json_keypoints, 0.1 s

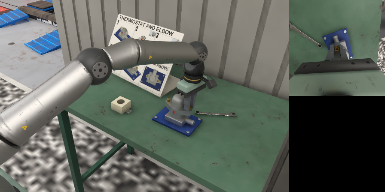R 710 -226 96, 0 0 -100, -97 23 0, 18. Base. Camera -43 -569 704, 66 49 -57, 59 -81 0
{"arm": {"points": [710.4, -226.8, 215.5, 728.6, -230.8, 95.5, 691.9, -222.1, 95.6]}, "base": [0.0, 0.0, 0.000]}

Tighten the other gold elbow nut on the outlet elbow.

{"arm": {"points": [710.6, -226.7, 215.5, 732.8, -220.2, 95.5, 687.7, -232.7, 95.6]}, "base": [0.0, 0.2, 0.000]}
